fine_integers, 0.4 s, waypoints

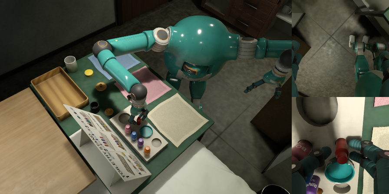R 488 -287 68, 1 1 -100, -76 65 0, 29, tips 0 -24 145, 12 22 147, -12 22 147. L 331 301 223, 0 0 -100, 0 -100 0, 126, tips 0 75 145, 12 -74 147, -12 -74 147. Base. Camera 1049 -225 1057, -58 -3 -81, -13 99 5
48808,-28683,6845,-13087,28453,137,2858,0,-2361,14531,1152,2174,14682,-1151,2242,14657,33115,30142,22282,31405,25,-8,12610,0,7514,14544,1151,-7404,14655,-1151,-7404,14655,0,0,0

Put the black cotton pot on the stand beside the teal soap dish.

48810,-28687,7348,-13086,28454,137,4385,0,-3460,14525,1152,3273,14688,-1152,3259,14655,33094,30168,22283,31405,25,-7,12610,0,7514,14544,1151,-7404,14655,-1152,-7404,14655,-3,6,0
